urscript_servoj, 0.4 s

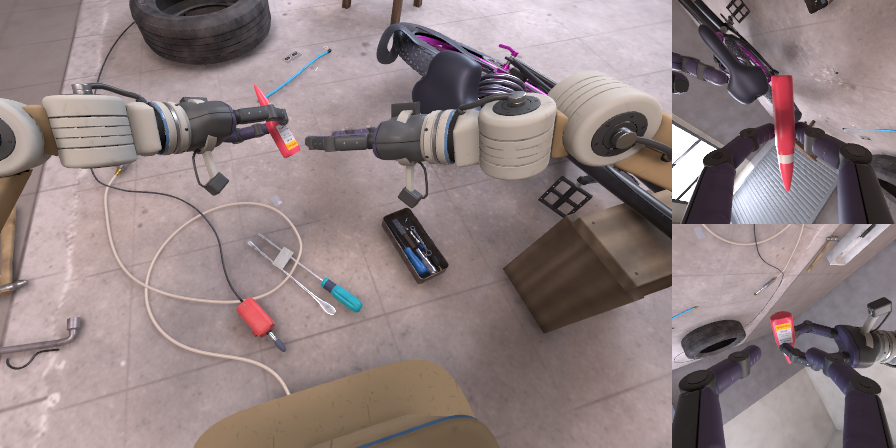R joints 72 50 -52 128 -36 -29 23, 533 -99 520, 61 67 -41, -47 73 49, 44, tips 0 -31 146, 0 30 147. L joints 80 15 -43 86 -57 -21 20, 603 -30 503, 40 -77 -50, 39 63 -67, 14, tips 0 16 146, 0 -14 146. Torso joints 12. Camera 211 -19 850, 48 -14 -87, -27 -96 0
servoj([1.2555, 0.8643, -0.9096, 2.2261, -0.6366, -0.5121, 0.4090]) # right
rq_move(166) # right
set_thumb([0.000, -0.031, 0.146]) # right
set_index([0.000, 0.030, 0.147]) # right
servoj([1.3896, 0.2568, -0.7429, 1.4985, -0.9927, -0.3652, 0.3438]) # left
rq_move(227) # left
set_thumb([0.000, 0.016, 0.146]) # left
set_index([0.000, -0.014, 0.146]) # left
set_torso([0.012])

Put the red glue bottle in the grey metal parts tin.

servoj([1.2517, 0.7575, -0.9545, 2.1131, -0.5858, -0.5404, 0.0956]) # right
servoj([1.3037, 0.2354, -0.6348, 1.4657, -0.9864, -0.3022, 0.5657]) # left
rq_move(255) # left
set_thumb([0.000, 0.001, 0.139]) # left
set_index([0.000, 0.007, 0.137]) # left
